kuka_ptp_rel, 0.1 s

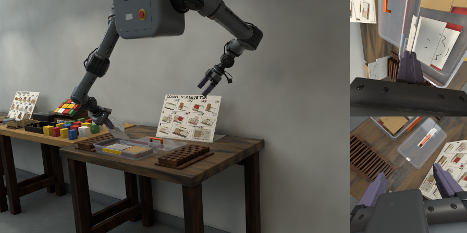R joints 55 15 -76 75 -70 8 -12, 389 71 1141, -39 56 -74, 53 79 32, 94. L joints -40 -11 66 84 -59 -4 78, 38 470 956, 66 8 -75, -74 -9 -66, 0. Torso joints 747. Base. Camera -1108 -1337 1398, 66 73 -19, 73 -68 -6

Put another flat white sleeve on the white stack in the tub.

R: PTP_REL {A1 -0.06, A2 0.02, A3 -0.01, A4 0.06, A5 0.03, A6 -0.03, A7 0.02}
L: PTP_REL {A1 0.68, A2 1.00, A3 -0.52, A4 -3.16, A5 0.68, A6 1.30, A7 -1.66}
